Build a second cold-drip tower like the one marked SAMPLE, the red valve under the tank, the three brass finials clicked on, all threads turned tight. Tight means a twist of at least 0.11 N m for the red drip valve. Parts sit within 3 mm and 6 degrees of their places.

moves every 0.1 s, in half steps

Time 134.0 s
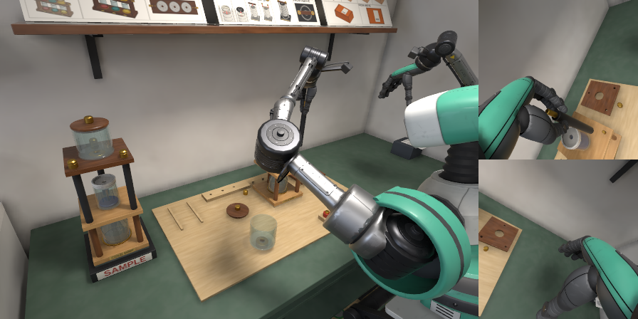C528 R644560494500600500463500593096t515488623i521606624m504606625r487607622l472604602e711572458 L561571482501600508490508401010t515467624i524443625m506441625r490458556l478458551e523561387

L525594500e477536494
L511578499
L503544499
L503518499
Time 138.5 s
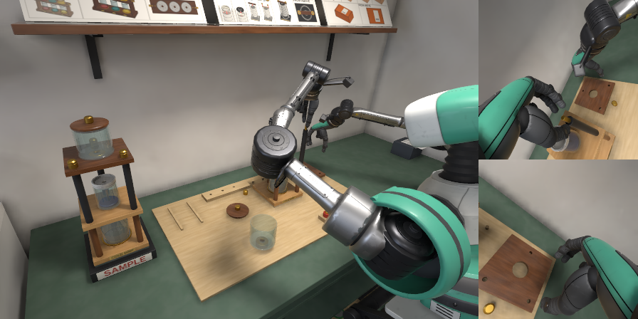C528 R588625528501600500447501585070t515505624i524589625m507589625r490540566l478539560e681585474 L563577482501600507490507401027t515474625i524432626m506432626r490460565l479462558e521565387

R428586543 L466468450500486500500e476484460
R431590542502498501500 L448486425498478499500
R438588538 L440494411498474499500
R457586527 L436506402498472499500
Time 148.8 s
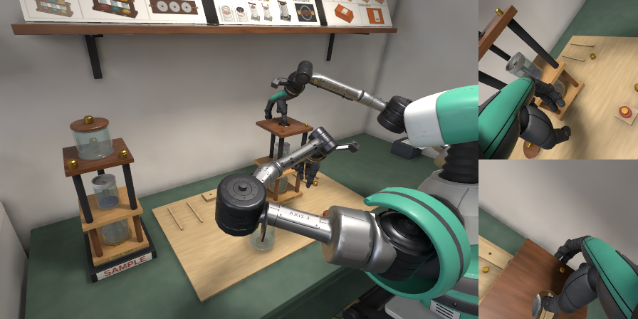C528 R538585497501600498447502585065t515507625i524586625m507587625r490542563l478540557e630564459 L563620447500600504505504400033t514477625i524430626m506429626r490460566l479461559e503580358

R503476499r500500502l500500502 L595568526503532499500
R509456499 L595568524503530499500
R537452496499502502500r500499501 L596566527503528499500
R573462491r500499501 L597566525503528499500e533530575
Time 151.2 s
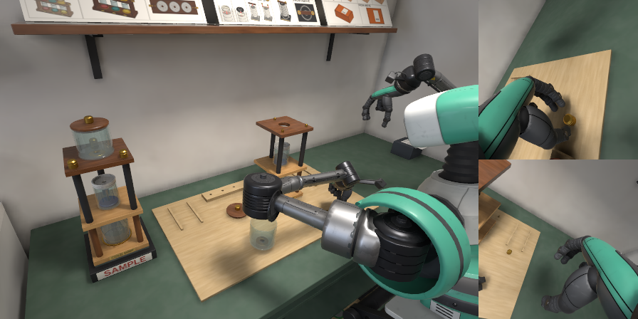C528 R625576482499600500462500592064t515507625i524586625m507587625r490540566l478539559e707573461 L600650457503600506469507405033t514477625i524430626m506429626r490460566l479461559e517595388

L500524500
L498532499
L501528498500502500500
L501518498
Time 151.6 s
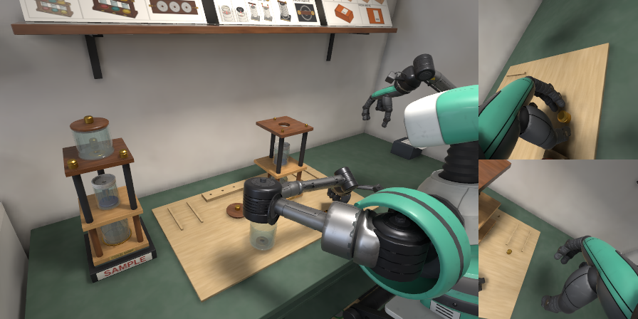C528 R625576482499600500462500592064t515507625i524586625m507587625r490540566l478539559e707573461 L600656457503600506468506405033t514477625i524430626m506429626r490460566l479461559e517598388

hold
hold
Lt501496500i500504500m500504500
Lt501490500i500509500m500509500
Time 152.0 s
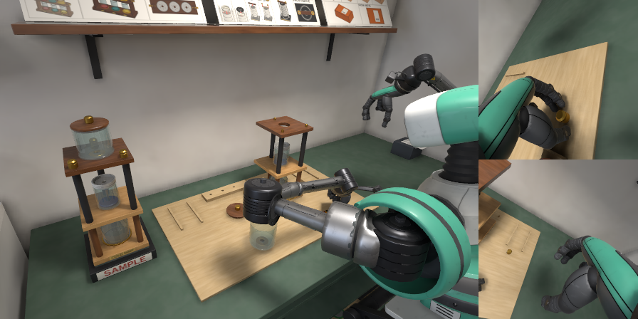C528 R625576482499600500462500592064t515507625i524586625m507587625r490540566l478539559e707573461 L600656457503600506468507405031t515476625i524430626m506430626r490460566l479461559e517599388

Lt500492500i500508500m500507500
Lt501490497i499505498m500505498r500500499
Lt502479492i498511496m499510495r500500497l500500498
Lt504468486i497516494m499516493l501500497
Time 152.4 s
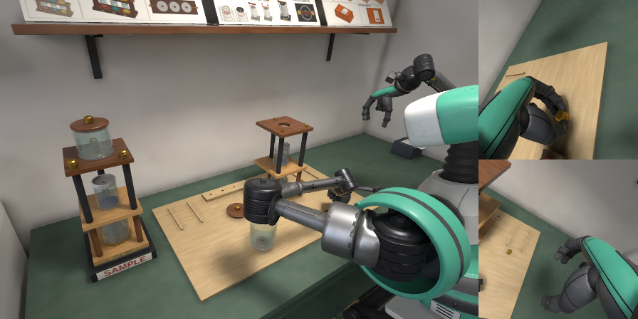C528 R625576482499600500462500592064t515507625i524586625m507587625r490540566l478539559e707573461 L600656457503600506468507405013t516466623i523438625m506437624r490460565l478461559e517599388

L500494500t503469486i498517494m499516493r500500497e501488503
L500468500t503471487i498517494r500500497l501499498
L500436500l501499498
L497406501r500500497l500500498
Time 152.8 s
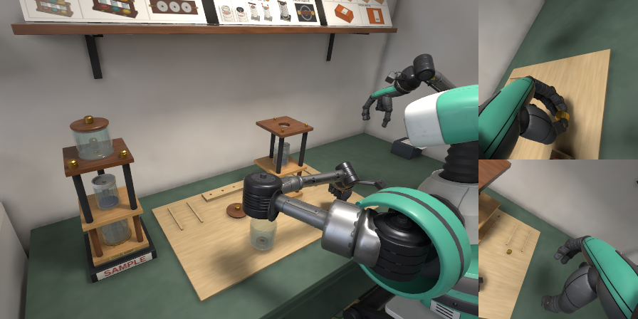C528 R625576482499600500462500592064t515507625i524586625m507587625r490540566l478539559e707573461 L600650457503600506468507405010t516464623i525440625m505439624r490460561l479460555e517595388

L495388502500498500500l500500498
L493380502t502473487i496514494r500499497l500500498e496436494
L491378501t502474489m500514494l500499498e500434494
L485378506499498502500t502475489i496514495r500499498l500499498e499438491
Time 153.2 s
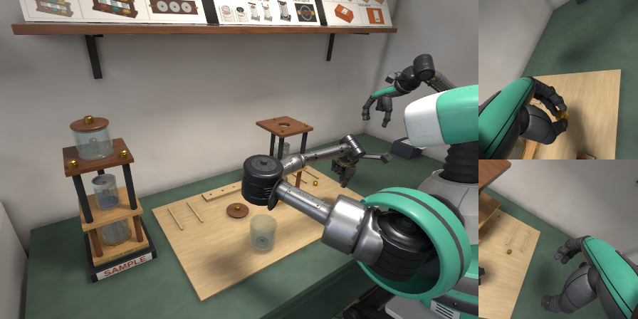C528 R625576482499600500462500592064t515507625i524586625m507587625r490540566l478539559e707573461 L598625458503600506469507405010t515464623i524440625m505438625r490459558l479459553e516583387

L478380507r500499498e501446490
L467386510500496500500i497514495l500499499e499454485
L455390514500494500500t502476490m500513494r499499499l500499499e495458479
L438402521500490500500
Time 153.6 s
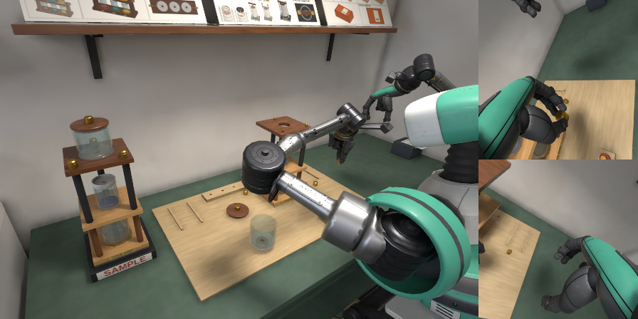C528 R625576482499600500462500592064t515507625i524586625m507587625r490540566l478539559e707573461 L591602460502600507472507404010t515464623i523439625m505438625r490458556l478458551e516573384

L423412526498488499500t501477491i498514495r499498499
L416416530500484500500
L416420530500482500500t501478491i498513495
L419418531500478500500m500512494
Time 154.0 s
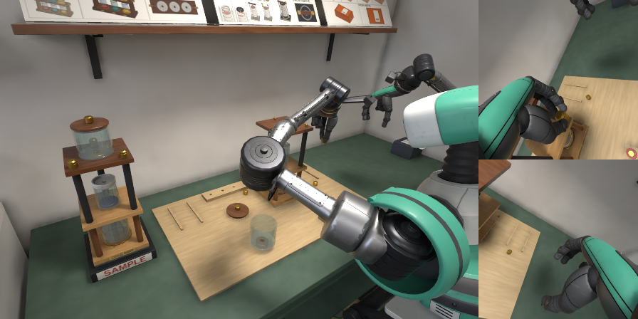C528 R625576482499600500462500592064t515507625i524586625m507587625r490540566l478539559e706573462 L574586465502600506483507402010t515464623i524440625m505438625r489457556l478458551e514569380

L422420537500474500500t502479491i497512495e513464498
Re503494497 L421432551499474502500e520466505
L418450565499476502500e525474519
R500498500 L416468577502480501500t502477490e529486533
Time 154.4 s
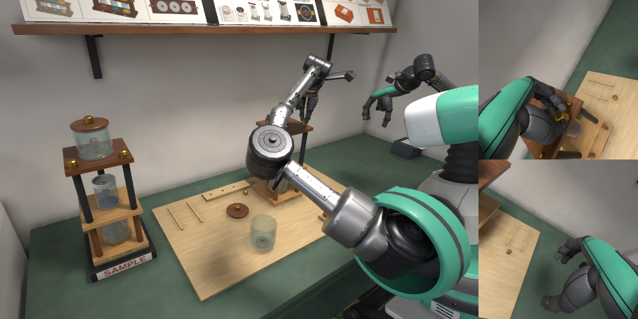C528 R625576482500600500462500592064t515507625i524586625m507587625r490540566l478539559e707573461 L558573476501600506500506400010t515465623i524440625m505439624r489457556l478458551e518563381

L416480583502482501500e533494539
L415492587502484501500t502476490i498513495m501513495e538496543
L419498586501486503500
L435508573501490503500
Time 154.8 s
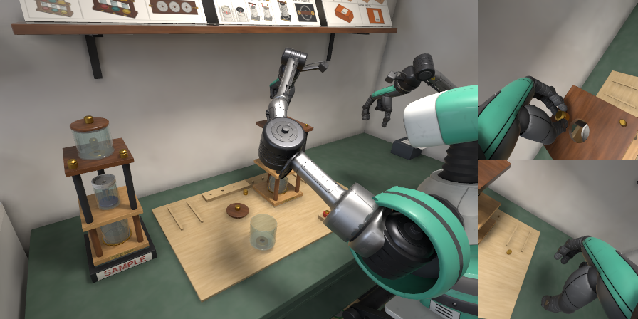C528 R624576482500600500462500592064t515507625i524586625m507587625r490540566l478539559e707572461 L541571493501600506510506401010t515464623i525440625m507438625r489457556l478458551e526561390

L454522554501492503500
L473518529
L490508511t503478491i497512495
hold
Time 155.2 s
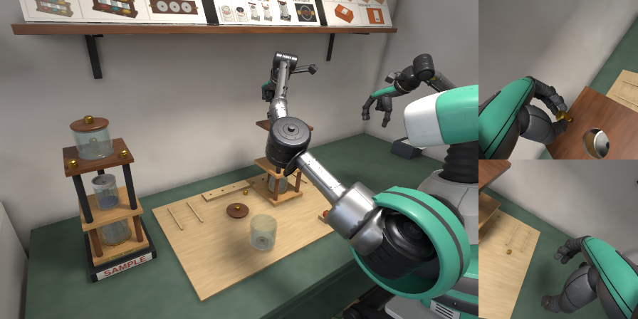C528 R624576482500600500462500592064t515507625i524586625m507587625r490540566l478539559e707572461 L536574498500600506513506401010t514464623i525440625m507438625r489457556l478458551e530563395

L503500499502500501500
L500500500
hold
L500502500502500501500
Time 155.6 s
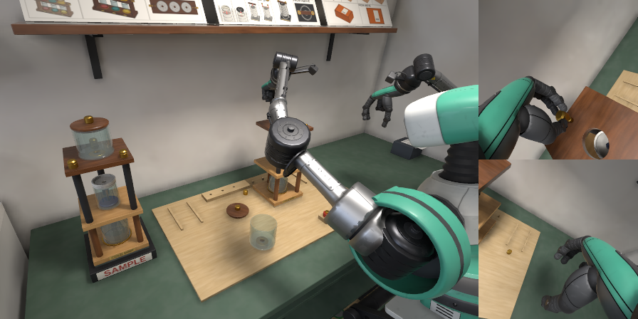C528 R625576482499600500462500592064t515507625i524586625m507587625r490540566l478539559e707572461 L536574498500600507513507401010t515464623i525440625m507438625r489457556l478458551e530563394

L503502499504500501500
L503504497504500501500
L501504496506500502500t503479492m499513494
L501506496
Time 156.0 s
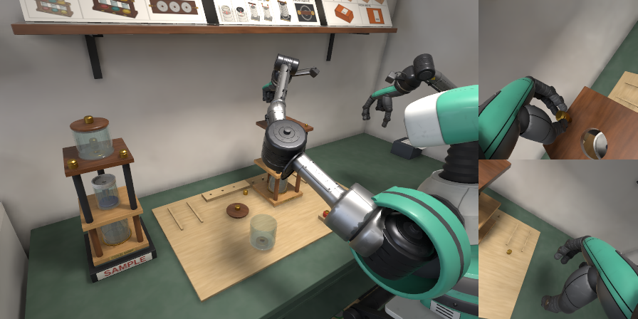C528 R625576482499600500462500592064t515507625i524586625m507587625r490540566l478539559e707572461 L537575498498599510512510401011t515465623i525440625m507438625r489457556l478458551e528564393

L501510498
L502516501
L502522501
L501520498t503477491m499513494
